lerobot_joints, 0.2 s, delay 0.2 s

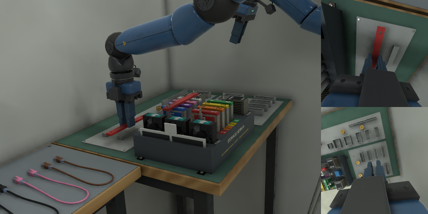R joints 4 0 131 0 -111 -1, 456 -244 237, 34 -2 -94, -7 -100 0, 13. L joints -5 38 40 0 -79 95, 636 170 43, 0 0 -100, 100 0 0, 17. Torso joints 830. Base. Camera 48 850 352, 54 -79 -29, -84 -55 -7
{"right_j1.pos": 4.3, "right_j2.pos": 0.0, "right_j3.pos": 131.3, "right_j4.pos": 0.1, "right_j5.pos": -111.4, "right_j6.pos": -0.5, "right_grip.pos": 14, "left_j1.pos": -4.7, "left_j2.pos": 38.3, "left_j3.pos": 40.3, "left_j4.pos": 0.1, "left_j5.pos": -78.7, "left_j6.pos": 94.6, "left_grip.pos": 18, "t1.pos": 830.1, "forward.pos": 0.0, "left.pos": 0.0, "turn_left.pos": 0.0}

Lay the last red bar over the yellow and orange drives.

{"right_j1.pos": 4.4, "right_j2.pos": 0.0, "right_j3.pos": 131.4, "right_j4.pos": 0.1, "right_j5.pos": -111.4, "right_j6.pos": -0.6, "right_grip.pos": 14, "left_j1.pos": -6.0, "left_j2.pos": 27.5, "left_j3.pos": 73.2, "left_j4.pos": 0.1, "left_j5.pos": -100.6, "left_j6.pos": 95.9, "left_grip.pos": 0, "t1.pos": 830.1, "forward.pos": 0.1, "left.pos": 0.1, "turn_left.pos": 0.0}
